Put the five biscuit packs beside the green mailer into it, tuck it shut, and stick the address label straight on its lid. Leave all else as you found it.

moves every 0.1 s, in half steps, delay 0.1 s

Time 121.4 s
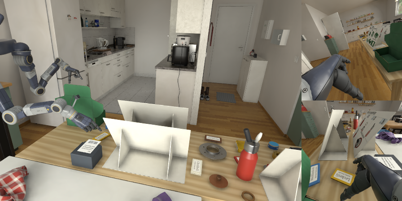C521 R418653510531582547584499446072t515488623i515606624m506544575r490540566l479539560e304632509 L344619656528586458405532502072t515512623i515394624m506456575r490460566l479461560e263639649

R501514477e500498488
R500504493500502500500e502498497
hold
R497498501
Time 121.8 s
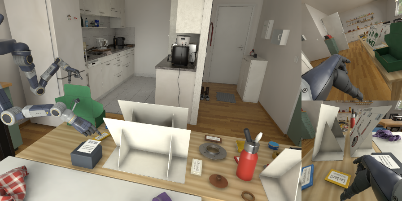C521 R419656506533582547582500443072t515488623i515606624m506544575r490540566l479539560e304632506 L344619656528586458405532502072t515512623i515394624m506456575r490460566l479461560e263639649

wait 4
R497498498
hold
hold
hold
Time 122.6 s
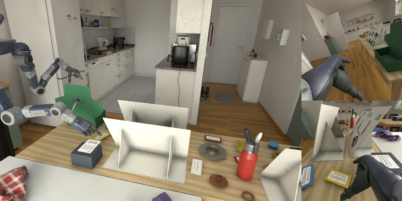C521 R419655506533582547582500443072t515488623i515606624m506544575r490540566l479539560e304632506 L344619656528586458405532502072t515512623i515394624m506456575r490460566l479461560e263639649

Rt500508502i500492502
Rt500504501i500495501
Rt500521504i500480504m500500498r500501498l500500498
Rt500505500i500495500m500500499r500501500l501500500
hold
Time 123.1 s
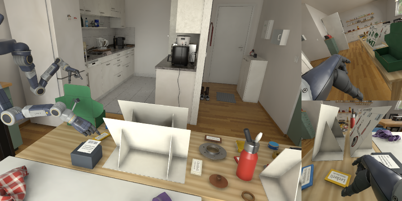C521 R419655506533582547582500443052t515501626i515592627m506544574r490540565l478539559e304632506 L344619656528586458405532502072t515512623i515394624m506456575r490460566l479461560e263639649

Rt500496498m500500501r500500501l500500501
Rt500509501i500491501m500500499r500500499l500500499
Rt499500500i500501500m500500501r500499500l499500500
Rt500498499l501500500
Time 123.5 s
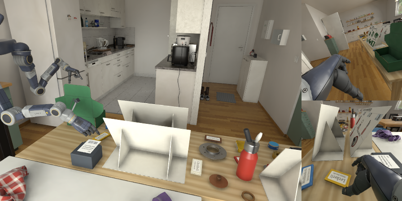C521 R419655506533582547582500443048t515503625i515589626m506544573r490541566l479539559e304632506 L344619656528586458405532502072t515512623i515394624m506456575r490460566l479461560e263639649

Rt500495499m500500501l500500501
hold
hold
R511516517
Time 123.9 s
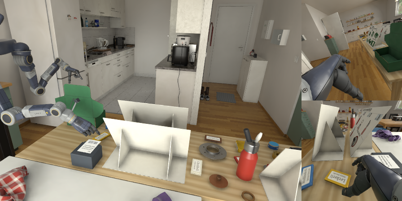C521 R419655506533582547582500443055t515499624i515595626m506544574r490540566l479539560e304632506 L344619656528586458405532502072t515512623i515394624m506456575r490460566l479461560e263639649

R523534534
R530544546
R530548546
R524542537
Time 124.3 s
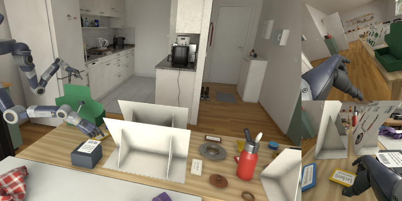C521 R424663514532582547583500444055t515499625i515595626m506544574r490540566l478539560e307631508 L344619656528586458405532502072t515512623i515394624m506456575r490460566l479461560e263639649

R515532522
R505516508
R499504502
hold
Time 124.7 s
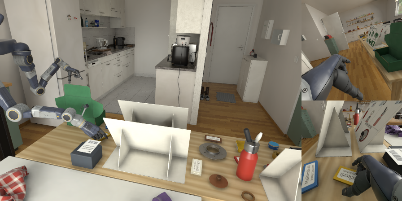C521 R427669518532582547582500443055t515499625i515595626m506544574r490540566l478539560e310628510 L344619656528586458405532502072t515512623i515394624m506456575r490460566l479461560e263639649

hold
R498500499
R498506499
R498510499
R498510499
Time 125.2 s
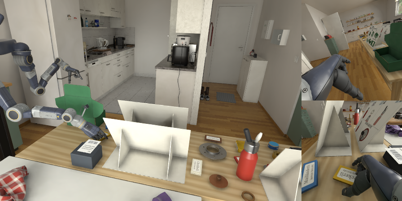C521 R427671518532582547582500443055t515499625i515595626m506544574r490540566l478539560e310628510 L344619656528586458405532502072t515512623i515394624m506456575r490460566l479461560e263639649

R498508499
R497510501
R496512499
R497498501
